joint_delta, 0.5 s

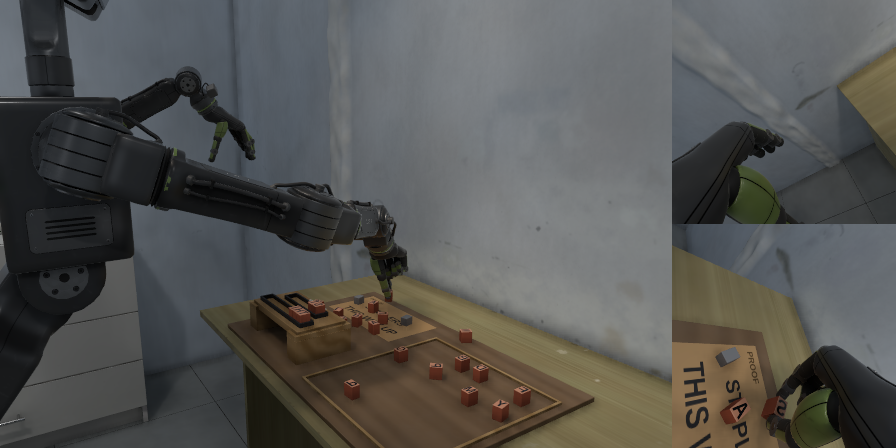R joints 69 8 -82 47 66 -38 -7, 670 -8 59, 18 -8 -98, 69 72 7, 8, tips 15 29 124, 16 61 126, 7 44 68, -10 40 59, -21 40 54. L joints 84 79 -56 106 78 -85 30, 462 420 354, -1 0 -100, -100 -9 1, 96, tips 15 12 123, 21 -106 124, 4 -106 125, -13 -107 122, -28 -104 102. Torso joints 407. Base. Camera -33 -952 462, 50 84 -20, 86 -52 -1

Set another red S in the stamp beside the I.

R503597544641691398172492t501512497i501490497m500500496r500501497l500502497 L499501500500500501500500 B500500500
